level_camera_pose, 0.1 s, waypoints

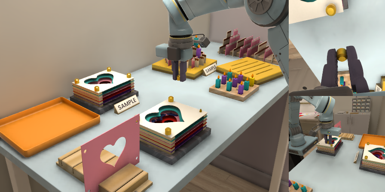R 101 333 839, 4 100 -4, -75 6 66, 14. Base. Camera 1264, -1 42 91, 100 2 0
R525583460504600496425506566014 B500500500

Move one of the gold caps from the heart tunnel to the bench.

R519600474505600495425507566000
